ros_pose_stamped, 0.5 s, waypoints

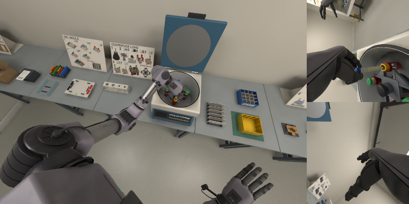R 414 -301 393, 87 -42 -24, 41 38 83, 96, tips 15 -12 123, 26 105 124, 5 106 125, -16 106 122, -40 102 103. L 611 181 280, 60 -13 -79, 25 97 3, 13, tips 14 -33 124, 22 -61 125, 5 -62 125, -12 -43 56, -28 -40 51. Base. Camera 205 42 930, 32 29 -90, 68 -73 0
right_pose: {position: {x: 0.4137, y: -0.3015, z: 0.3932}, orientation: {x: 0.531, y: 0.582, z: 0.174, w: 0.591}}
right_gripper: {position: 0.0960}
right_thumb: {thumb_x: 0.0150, thumb_y: -0.0121, thumb_z: 0.1231}
right_index: {index_x: 0.0259, index_y: 0.1054, index_z: 0.1244}
right_middle: {middle_x: 0.0050, middle_y: 0.1064, middle_z: 0.1253}
right_ring: {ring_x: -0.0161, ring_y: 0.1062, ring_z: 0.1217}
right_little: {little_x: -0.0397, little_y: 0.1020, little_z: 0.1032}
left_pose: {position: {x: 0.6108, y: 0.1808, z: 0.2801}, orientation: {x: 0.127, y: 0.937, z: -0.025, w: 0.323}}
left_gripper: {position: 0.0133}
left_thumb: {thumb_x: 0.0141, thumb_y: -0.0331, thumb_z: 0.1241}
left_index: {index_x: 0.0217, index_y: -0.0612, index_z: 0.1246}
left_middle: {middle_x: 0.0050, middle_y: -0.0617, middle_z: 0.1251}
left_ring: {ring_x: -0.0118, ring_y: -0.0432, ring_z: 0.0557}
left_little: {little_x: -0.0277, little_y: -0.0399, little_z: 0.0505}
base: {forward: 0.0000, left: 0.0000, turn_left: 0.000}

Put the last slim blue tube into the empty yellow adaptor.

right_pose: {position: {x: 0.4138, y: -0.3015, z: 0.3933}, orientation: {x: 0.531, y: 0.582, z: 0.174, w: 0.591}}
right_ring: {ring_x: -0.0161, ring_y: 0.1062, ring_z: 0.1218}
left_pose: {position: {x: 0.6109, y: 0.1807, z: 0.2734}, orientation: {x: 0.127, y: 0.937, z: -0.025, w: 0.323}}
left_gripper: {position: 0.0003}
left_thumb: {thumb_x: 0.0171, thumb_y: -0.0511, thumb_z: 0.1181}
left_index: {index_x: 0.0208, index_y: -0.0542, index_z: 0.1226}
left_middle: {middle_x: 0.0050, middle_y: -0.0514, middle_z: 0.1208}
left_ring: {ring_x: -0.0116, ring_y: -0.0425, ring_z: 0.0555}
left_little: {little_x: -0.0274, little_y: -0.0398, little_z: 0.0508}
base: {forward: 0.0000, left: 0.0002, turn_left: 0.000}
